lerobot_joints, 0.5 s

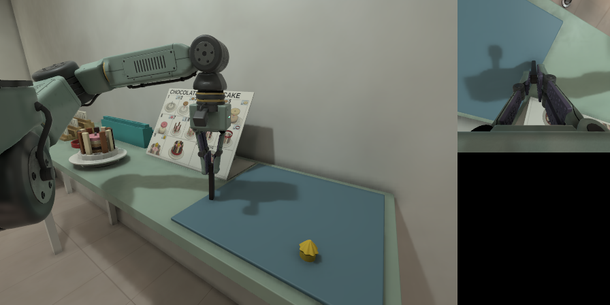R joints -47 103 69 126 67 98 88, 564 -118 101, 0 0 -100, -15 99 0, 12. Torso joints 619. Base. Camera 129 -324 295, 89 33 -32, 35 -94 2
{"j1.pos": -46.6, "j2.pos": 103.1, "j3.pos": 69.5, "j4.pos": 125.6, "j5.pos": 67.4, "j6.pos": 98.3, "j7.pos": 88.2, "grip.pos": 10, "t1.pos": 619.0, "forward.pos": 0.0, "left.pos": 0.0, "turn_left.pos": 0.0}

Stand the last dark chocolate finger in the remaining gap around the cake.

{"j1.pos": -51.1, "j2.pos": 104.8, "j3.pos": 65.7, "j4.pos": 124.3, "j5.pos": 63.8, "j6.pos": 100.6, "j7.pos": 85.4, "grip.pos": 7, "t1.pos": 619.1, "forward.pos": 0.0, "left.pos": 0.0, "turn_left.pos": 0.0}
